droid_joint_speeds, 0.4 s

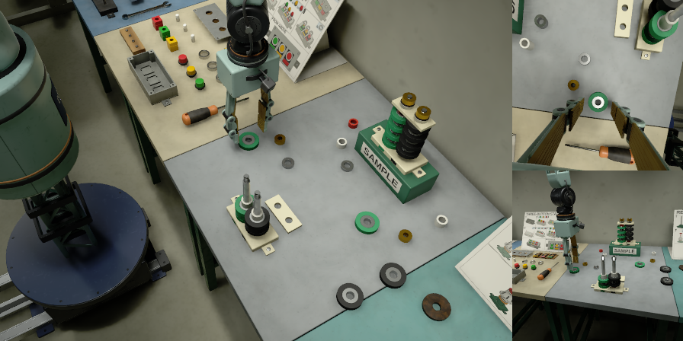R joints 30 48 128 -5 5 -116, 540 -299 56, -1 0 -100, -100 0 1, 70. Torso joints 227. Camera 159 -1014 970, 29 52 -81, 87 -49 0

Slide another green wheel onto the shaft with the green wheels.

[0.00, 0.02, 0.00, -0.02, -0.02, 0.02, 0.60, 0.000]
